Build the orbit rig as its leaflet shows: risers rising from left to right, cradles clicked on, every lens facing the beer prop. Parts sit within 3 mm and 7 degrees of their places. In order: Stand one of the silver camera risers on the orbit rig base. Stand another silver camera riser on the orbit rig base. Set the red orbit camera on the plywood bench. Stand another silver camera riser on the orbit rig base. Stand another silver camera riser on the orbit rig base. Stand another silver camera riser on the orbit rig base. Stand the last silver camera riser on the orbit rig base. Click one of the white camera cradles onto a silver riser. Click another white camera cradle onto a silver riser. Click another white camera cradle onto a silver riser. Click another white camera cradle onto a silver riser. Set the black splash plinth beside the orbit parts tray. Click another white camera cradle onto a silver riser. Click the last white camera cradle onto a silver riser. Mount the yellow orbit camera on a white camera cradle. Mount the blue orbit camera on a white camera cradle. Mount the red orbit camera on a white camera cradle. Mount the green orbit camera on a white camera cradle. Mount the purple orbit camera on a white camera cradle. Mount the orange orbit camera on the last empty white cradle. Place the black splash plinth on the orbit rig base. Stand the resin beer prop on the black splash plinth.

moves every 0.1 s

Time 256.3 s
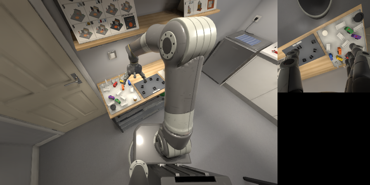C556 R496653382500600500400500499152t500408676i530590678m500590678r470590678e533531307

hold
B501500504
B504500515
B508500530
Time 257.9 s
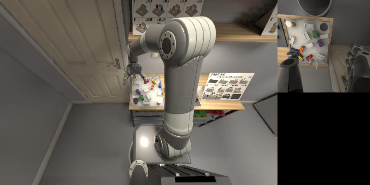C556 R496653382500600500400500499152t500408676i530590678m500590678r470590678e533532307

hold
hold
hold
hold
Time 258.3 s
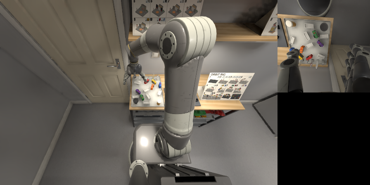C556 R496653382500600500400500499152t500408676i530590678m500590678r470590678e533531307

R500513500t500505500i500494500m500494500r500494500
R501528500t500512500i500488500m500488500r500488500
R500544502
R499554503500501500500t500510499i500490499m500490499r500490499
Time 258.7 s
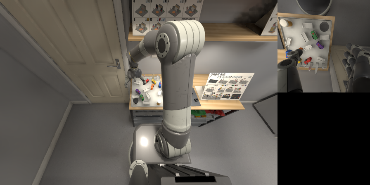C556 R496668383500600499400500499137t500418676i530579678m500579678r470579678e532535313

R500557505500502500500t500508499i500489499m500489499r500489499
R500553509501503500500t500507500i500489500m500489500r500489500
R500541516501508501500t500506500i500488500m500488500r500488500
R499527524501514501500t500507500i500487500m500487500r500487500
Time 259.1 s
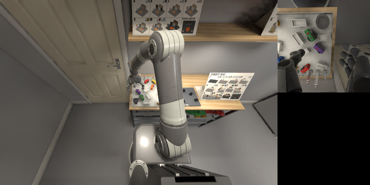C556 R496689388500600499400500509116t500426676i530565678m500565678r470565678e528547327

R499514536501524501500t500507500i500488500m500488500r500488500
R498506545501534501500t500508499i500488500m500488500r500488500
R498501549502540501500t500509499i500488500m500488500r500488500
R498499548502543501500t500510499i500488500m500488500r500488500
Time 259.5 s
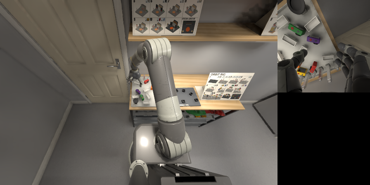C556 R495691408499600500419499559092t500435676i530551678m500551678r470551678e522557336

R499497546502544502500t500511500i500488500m500488500r500488500
R499496545502543501500t500511500i500488500m500488500r500488500
R499495546502540501500t500511500i500488500m500488500r500488500
R498495545503536501500t500511500i500488500m500488500r500488500
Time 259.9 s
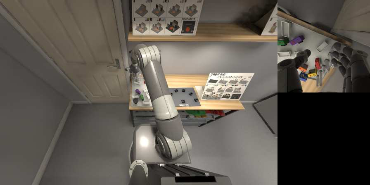C556 R495689429499600503472497596067t500447676i530537678m500537678r470537678e516570342

R499499541502528500500t500512500i500488500m500488500r500488500
R498505535502520500500t500512500i500495500m500495500r500495500
R498514524502512500500t500512500i500495500m500495500r500495500
R499519513501505500500t500512500m500498500r500498500
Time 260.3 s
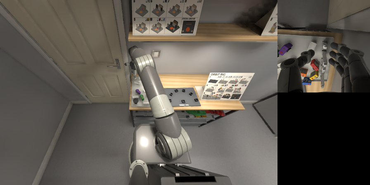C556 R494693442500600504499496600046t500459676i530529678m500529678r470529678e513585349

R500519505501502500500t500512500i500498500
R502516502t500502500i500498500m500498500r500498500
R501509500t500508498i500495499m500495499r500495499
Rt500501500i500499500m500499500r500499500
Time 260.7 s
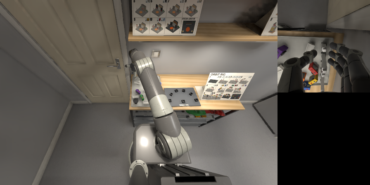C556 R494699443500600505500495600034t500468675i530525678m500525678r470525678e513591351

R500500500t500508498i500497499m500497499r500497499
Rt500501501i500503501m500502501r500502501
Rt500502500i500501500m500501500r500501500
Rt500500501i500503500m500502500r500502500
Ri500501500m500502500r500502500
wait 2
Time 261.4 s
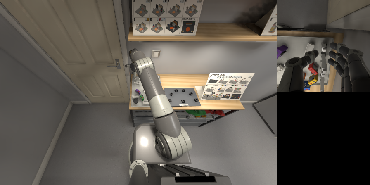C556 R494699443500600505500495600033t500471676i530527678m500527678r470527678e513591351

R500502501500499500500
R500505503
R500510503500499500500
R500514502
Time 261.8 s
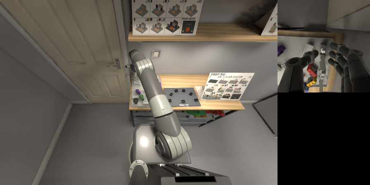C556 R494702444500600505498495600033t500471676i530527678m500527678r470527678e513594351

R500515501
R500514500
R500510500
R500507500
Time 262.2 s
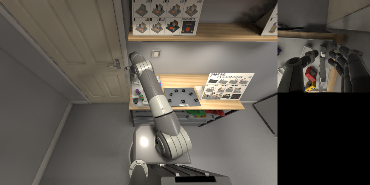C556 R494708444500600505498495600033t500471676i530527678m500527678r470527678e513598352

R501504500
R501502500
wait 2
Rt500504500i500496500m500496500r500496500
Rt500510500i500495500m500490500r500490500
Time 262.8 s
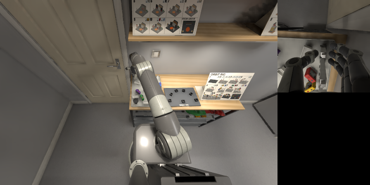C556 R494708444500600505498495600032t500471676i530526678m500527678r470527678e513598353

Rt500504500m500494500r500494500
Rt500505500i500495500m500495500r500495500
Rt500504500i500495500m500497500r500497500
hold
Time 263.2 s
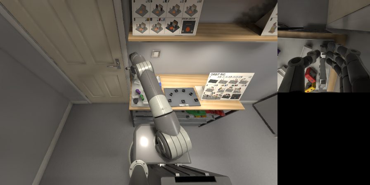C556 R494708444500600505498495600018t500478676i530520678m500519678r470519678e513598353

Rt500504499i500499500
Rt500508497i500497499m500495499r500496499
Rt500508497m500495498
R500496500i500496499m500494498r500496499
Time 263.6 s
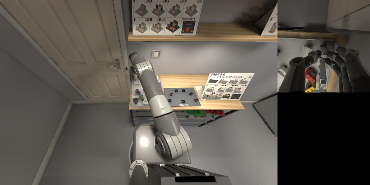C556 R494708444500600505498495600014t500482675i530517677m500519678r470516677e513598352

R500492500t500505498i500498499
R500487500t500504499i500499500m500493498
R500485499t500503499m500494498
R500486500t500502499r500501500
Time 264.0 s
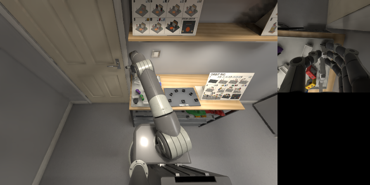C556 R494704444500600506498494600014t500482675i530515677m500519678r470514677e513595352

R500491500i500501500m500495498
R500495500t500501500m500495499
hold
hold
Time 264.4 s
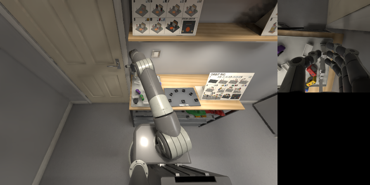C556 R494701444500600505498495600015t500481675i530516677m500519678r470515677e513593351

Rt500503499m500495498
hold
Rt500503499
hold
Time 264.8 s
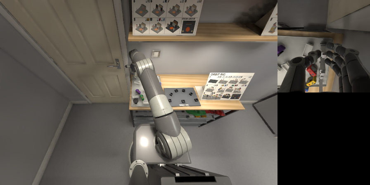C556 R494701444500600505498495600014t500481675i530516677m500518678r470515677e513593351

Rm500496499
R500498499
R500487496
R500475491
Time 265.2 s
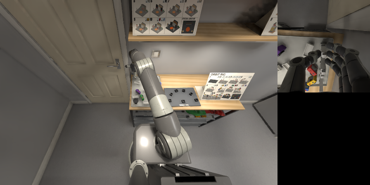C556 R494699443500600505498495600015t500481675i530516677m500519678r470515677e513591350

R501469478500501500500
R502470465
R505476456500502500500
R509484450499504500500
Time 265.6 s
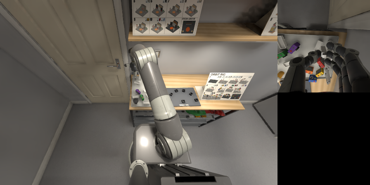C556 R495687430500600506500494600015t500481675i530516677m500519678r470515677e513569341

R515491447499505500500t500502499e499457469
R523498446499507499500e502462470
R532502448499509499500e509468475
R542504456500511500500
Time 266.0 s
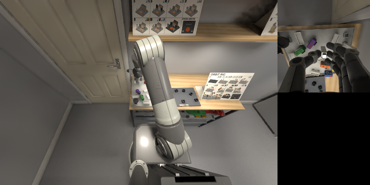C556 R505685406501600507511493599015t500480675i530516677m500518678r470515677e515551328

R550506465500512500500t500503499m500495498
R554506474499512499500
R558506483499512499500
R561505490500512499500
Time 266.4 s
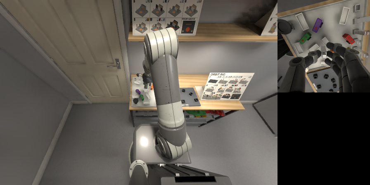C556 R529687394502600507529493595014t500480675i530516677m500518678r470515677e524544324

R562505494500512499500t500504499
R562505497500512500500
R562505499500511499500
R563504499500510499500
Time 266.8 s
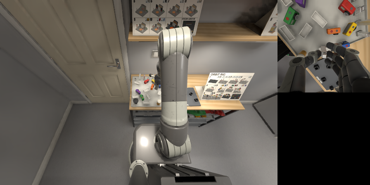C556 R556690392504600507546492589014t500481675i530516677m500518678r470515677e536545327

R562505496500510499500
R562507493501509499500
R557508491501508499500t500502499
R548511488501506500500
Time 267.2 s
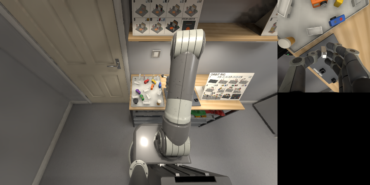C556 R584693390506600507558491581014t500481675i530516677m500518678r470515677e549548330

R534514488500504500500
R520515491500502499500
R509512495t500503499
hold
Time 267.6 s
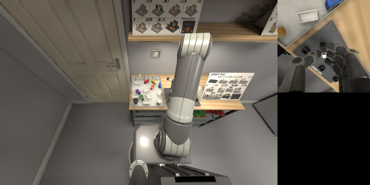C556 R594699386506600507561491579015t500480675i530516677m500518678r470515677e556551332

Rt500504499
hold
R500500500
hold
R500500500
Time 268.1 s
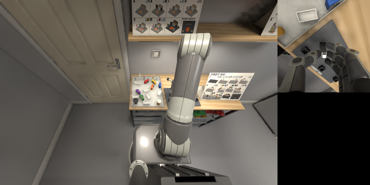C556 R594699386507600507561491579014t500481675i530516677m500518678r470515677e556551332

hold
Rt500502499
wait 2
R499501501499500501500
R498503502498501501500t500503499
R499504502498501501500
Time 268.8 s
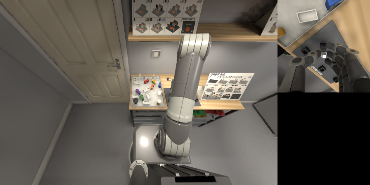C556 R594700386506600505561492579015t500480675i530516677m500518678r470515677e556552334

R500504501t500504499
R500504500
R501504500
hold
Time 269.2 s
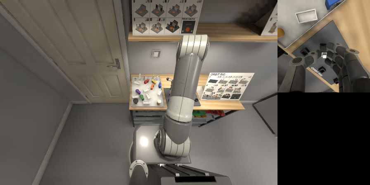C556 R594702387505600504561493579014t500481675i530516677m500519678r470515677e556554335

hold
R499501499t500502499
hold
R500501500
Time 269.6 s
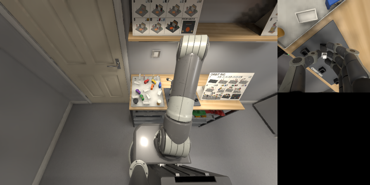C556 R594702386505600504561493579014t500481675i530516677m500518678r470515677e557554335

hold
hold
Rm500494498
Rt500503499
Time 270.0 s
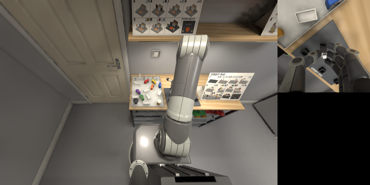C556 R594702386505600504561493579014t500481675i530516677m500518678r470515677e557554335

R500498500r500499500
R500496500
R500495500
R500495500
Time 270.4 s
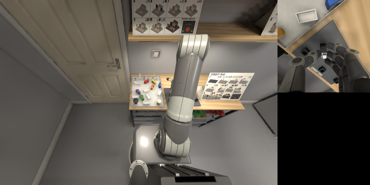C556 R594701386505600504561493579014t500481675i530516677m500518678r470514677e556553334

hold
R500499500
hold
R500499500
hold
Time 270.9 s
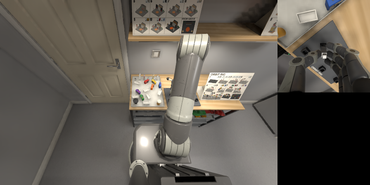C556 R594700386505600504561493579014t500481675i530516677m500518678r470514677e556552334

hold
hold
R500502500499501500500
R500503500498502500500
R500503500
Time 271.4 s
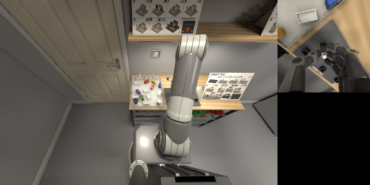C556 R594701386505600502563495578014t500481675i530516677m500518678r470514677e555553335

R500503500
R500504500
R500505500
hold
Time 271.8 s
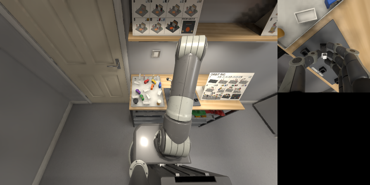C556 R594702386505600502563495578014t500481675i530516677m500518678r470514677e556555336

hold
R500501500
hold
hold
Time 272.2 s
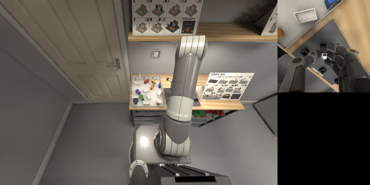C556 R594703386505600502563495578014t500481675i530516677m500518678r470514677e556555336

hold
R500498500
R500496500
R500495500
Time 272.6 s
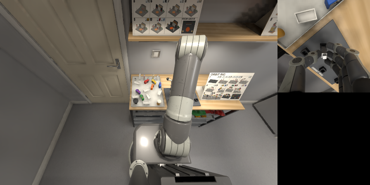C556 R594702386505600502563495578014t500481675i530516677m500518678r470514677e556554335

R500495500
hold
hold
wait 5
R500501500499500500500
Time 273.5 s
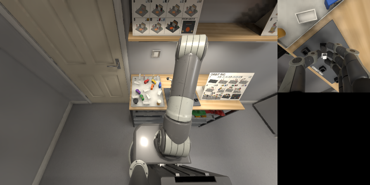C556 R594701386505600502563495578014t500481675i530516677m500518678r470514677e555554335

R501503500499499501500
R501504500
R501504500
R500504500
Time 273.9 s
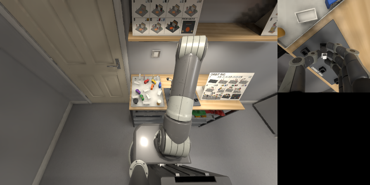C556 R594702386504600501562496578014t500481675i530516677m500518678r470514677e556555336

R500505500
hold
hold
hold
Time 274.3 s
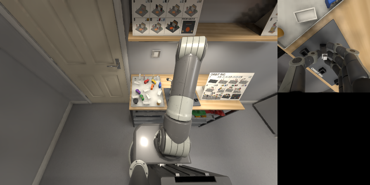C556 R594703387504600502562496578014t500481675i530516677m500518678r470514677e557556336

hold
hold
R500498500
R500496500
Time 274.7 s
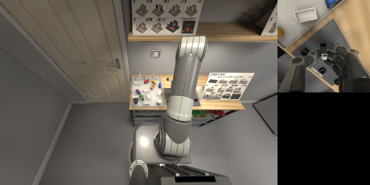C556 R594703386504600502562496578014t500481675i530516677m500518678r470514677e557555336

R500496500
R500496500
hold
hold
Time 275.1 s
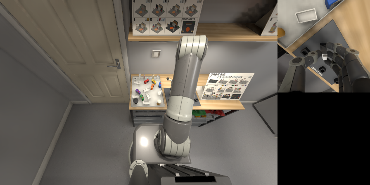C556 R594702387504600502562496578014t500481675i530516677m500518678r470514677e556555336

hold
hold
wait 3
R499500499502499497500
R498501498505499495500
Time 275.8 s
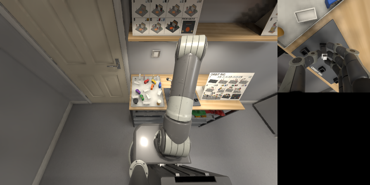C556 R594702386507600504561492579014t500481675i530516677m500518678r470514677e555554335

R497501498505499496500
R498502498503499497500
R500502499
R500503500
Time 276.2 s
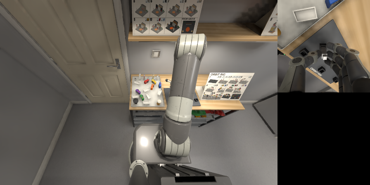C556 R594703386511599508560487579014t500481675i530516677m500518678r470514677e554553334

R500504500
R500504500
hold
R500502500
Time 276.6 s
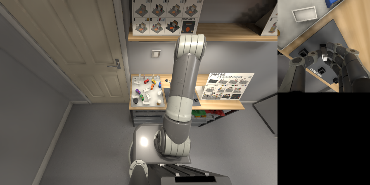C556 R594704386511599508560487579014t500481675i530516677m500518678r470514677e554554335

R500501500
hold
hold
R500499500
R500497500
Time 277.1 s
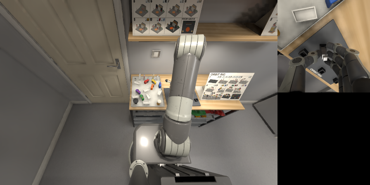C556 R594704386511599508560487579014t500481675i530516677m500518678r470514677e554554335

R501495500
R500495500
hold
hold
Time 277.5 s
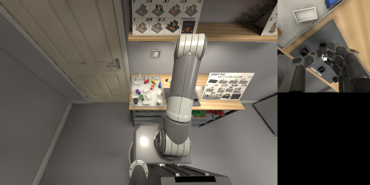C556 R594702386511599508560487579014t500481675i530516677m500518678r470514677e554553334

hold
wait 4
R500501501
R500503502499500500500
R500503501
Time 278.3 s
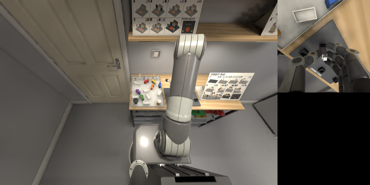C556 R594703386511599507560488579014t500481675i530516677m500518678r470514677e553554335

R500503500
R500504499
R500505500
hold
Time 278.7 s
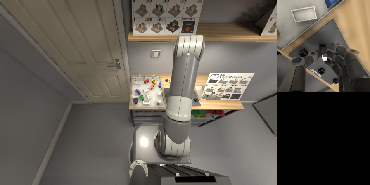C556 R594705386511599507560488579014t500481675i530516677m500518678r470514677e554555336

R500501500
hold
hold
hold
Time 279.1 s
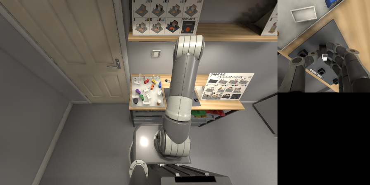C556 R594705386511599507560488579014t500481675i530516677m500518678r470514677e554555336

R500503500
R500506500
R500508500
R500507500
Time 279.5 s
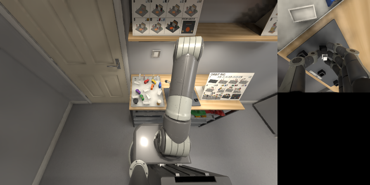C556 R594708386511599507560488579014t500481675i530516677m500518678r470514677e554556337

R500505499
R500503500t500502500m500496499
Rt500501500m500498500
Rt500499500i500501500m500501500r500501500
Rt500498500i500503500m500502500r500503500
Rt500496500i500504500m500504500r500504500
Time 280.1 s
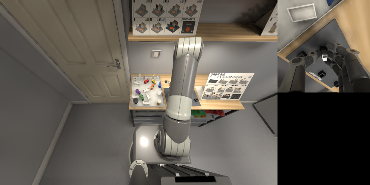C556 R594709386511599507560488579017t500480676i530517677m500520678r470515677e555557338

Rt500495500i500505500m500505500r500505500
Rt500494500i500506501m500505500r500508501
Ri500505501r500508501
Ri500504501
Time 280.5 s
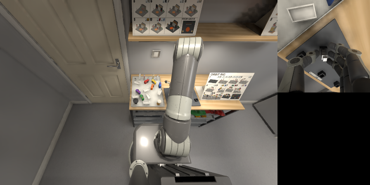C556 R594709386511599507560488579027t500474676i530523678m500525678r470522678e555557338

Rt500498500
hold
hold
R500493500
R500487500
